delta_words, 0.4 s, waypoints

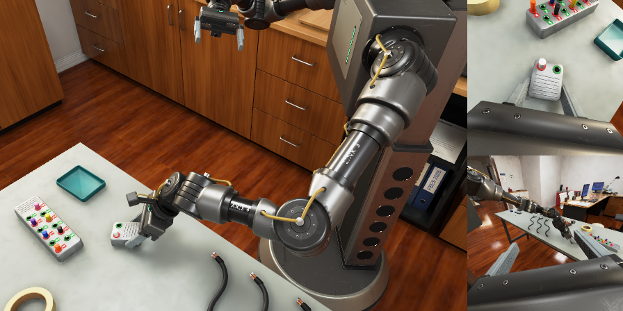R -22 523 1019, 6 18 -98, -97 -21 -10, 110. L -228 843 604, -64 76 0, -1 0 100, 58. Camera 864, 2 68 73, 100 -3 0

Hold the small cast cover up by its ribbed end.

R left 7 down 12 near 25 tipaway 4 cw 2 tipright 1 L right 5 up 31 away 6 cw 6 close 10
